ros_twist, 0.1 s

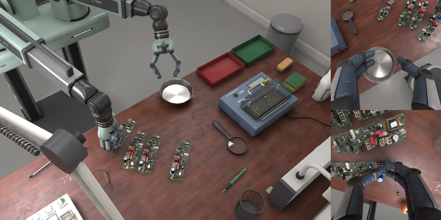R 654 -15 42, 9 3 -100, 45 -89 2, 2, tips 0 -12 144, 12 7 145, -12 7 145. L 556 319 153, 54 -23 -81, -53 -84 -12, 50, tips 0 34 146, 12 -33 147, -12 -33 147. Camera 1271 -249 1071, -49 38 -79, 61 79 1

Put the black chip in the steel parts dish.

right_twist: {linear: {x: -0.019, y: 0.010, z: 0.001}, angular: {x: -0.07, y: 0.15, z: 0.00}}
right_gripper: {position: 0.000}
right_thumb: {thumb_x: 0.000, thumb_y: 0.051, thumb_z: -0.036}
right_index: {index_x: 0.000, index_y: -0.071, index_z: -0.033}
right_middle: {middle_x: 0.000, middle_y: -0.071, middle_z: -0.033}
left_twist: {linear: {x: -0.061, y: 0.219, z: 0.032}, angular: {x: 0.43, y: 0.19, z: 0.07}}
left_gripper: {position: 0.050}
left_thumb: {thumb_x: 0.000, thumb_y: 0.000, thumb_z: 0.000}
left_index: {index_x: 0.000, index_y: 0.000, index_z: 0.000}
left_middle: {middle_x: 0.000, middle_y: 0.000, middle_z: 0.000}
